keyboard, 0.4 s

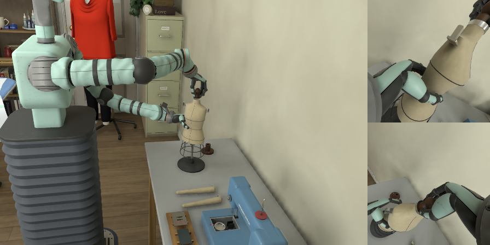R 89 483 1307, -1 100 0, 89 1 45, 14, tips 12 25 104, 18 53 105, 3 50 105. L 82 642 1312, 56 17 -81, -83 1 -56, 57, tips 13 -5 104, 17 -74 105, 3 -74 105. Base. Camera 860, 2 43 90, 100 -6 0

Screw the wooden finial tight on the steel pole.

R> d1 s1 e43 x14 index 0 -1 -1 L> x15
